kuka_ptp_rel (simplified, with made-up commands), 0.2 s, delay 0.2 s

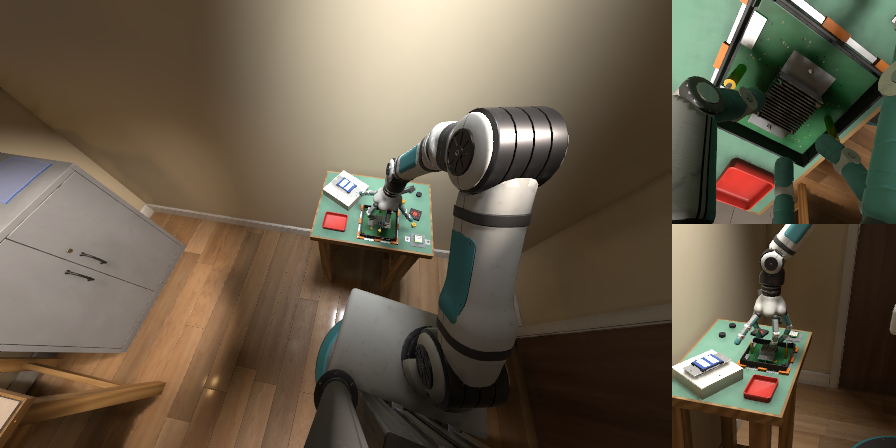R joints -20 35 109 6 34 -151, 531 190 78, 0 6 -100, -97 23 2, 58, tips 0 -37 147, 111 -36 131, 22 30 146, -22 30 146, -113 -36 129. Torso joints 704. Camera 7 209 834, 48 16 -86, 31 -95 0

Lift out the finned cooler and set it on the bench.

PTP_REL {A1 0.01, A2 2.13, A3 -0.53, A4 0.25, A5 -1.62, A6 0.20}
GRIP(58.1)
